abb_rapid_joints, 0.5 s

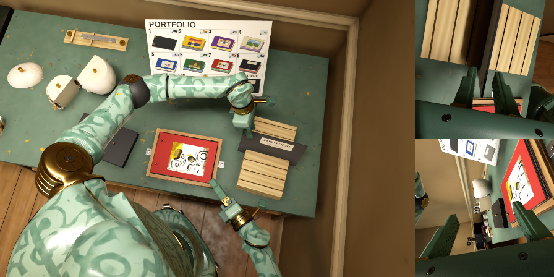R joints 46 30 -93 92 -16 24 125, 333 76 917, 1 99 -17, 15 -17 -97, 77. L joints 57 33 -61 77 -127 87 -41, 530 156 936, 4 -41 -91, -76 -60 24, 24. Torso joints 414. Base. Camera 212 -58 2019, 17 24 -96, 82 -58 0
T_ROB_R: MoveAbsJ [45.7,29.6,-92.7,91.9,-15.9,23.5,124.9], vmax, fine, tool0;
T_ROB_R: g_MoveTo 77.5;
T_ROB_L: MoveAbsJ [57.4,33.4,-60.9,77.4,-127.4,87.4,-41.2], vmax, fine, tool0;
T_ROB_L: g_MoveTo 24.3;
Set_torso [413.7];
Set_base [0.0,0.0,0.0];

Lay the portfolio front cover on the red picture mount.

T_ROB_L: MoveAbsJ [56.4,33.1,-61.0,76.8,-127.5,86.0,-41.2], vmax, fine, tool0;
T_ROB_L: g_MoveTo 0.3;
Set_base [0.0,0.1,0.0];
